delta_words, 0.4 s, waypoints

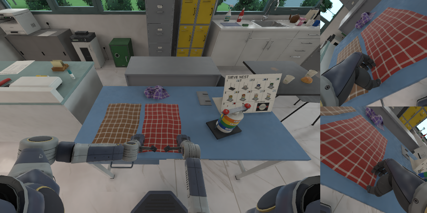R 120 717 304, 0 100 0, 1 0 100, 43, tips 15 18 124, 21 76 125, 4 76 125, -12 77 122, -27 79 109. L -114 717 307, 0 100 0, -1 0 -100, 44, tips 15 -18 124, 21 -76 125, 4 -77 125, -13 -77 122, -28 -79 110. Base. Head 0 48. Camera 1541, 0 75 67, 100 0 0

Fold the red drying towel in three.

R left 1 down 8 close 1t500500500i500500500m500499500r500500500l500500500 L down 8 close 1t500500500i500500500m500500500r500500500l500499500 B500500500
